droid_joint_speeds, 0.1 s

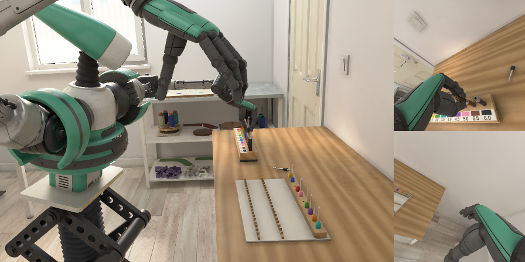R joints 8 121 31 90 114 -79 16, 482 -388 434, 0 0 -100, 100 0 0, 96, tips 15 -12 123, 21 106 124, 4 106 125, -13 107 122, -28 104 102. L joints 116 101 -104 117 57 -67 55, 466 493 127, 5 2 -100, -85 -53 -5, 4, tips 15 -37 125, 24 -54 126, 6 -57 125, -10 -42 57, -22 -42 52. Torso joints 201. Base. Camera 603 -880 522, -24 93 -28, 97 24 -5

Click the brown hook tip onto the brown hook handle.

[0.00, 0.00, 0.00, 0.00, 0.00, 0.00, 0.00, 0.00, 0.000, 0.000, 0.000, 0.000, 0.000, 0.000, 0.000, 0.000, 0.000, 0.000, 0.000, 0.000, 0.000, 0.000, 0.000, -0.05, 0.04, -0.03, 0.08, -0.16, 0.05, 0.09, 1.00, 0.000, -0.011, -0.005, 0.000, 0.000, 0.000, 0.000, 0.000, 0.000, 0.001, -0.009, -0.005, 0.000, 0.000, 0.000, 0.000, 0.000, 0.000, 0.00]
